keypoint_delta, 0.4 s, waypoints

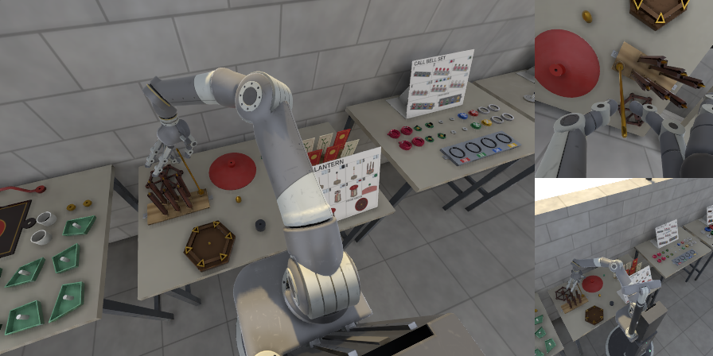R -351 676 593, -7 100 -6, -72 -9 -69, 18, tips 0 -22 176, 30 125 157, 0 19 178, -30 124 157. Base. Camera 1681, 0 81 58, 100 0 0

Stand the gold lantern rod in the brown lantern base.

R491498509495500496506501507t500502499i500499501m500496499r500500500 B500500500
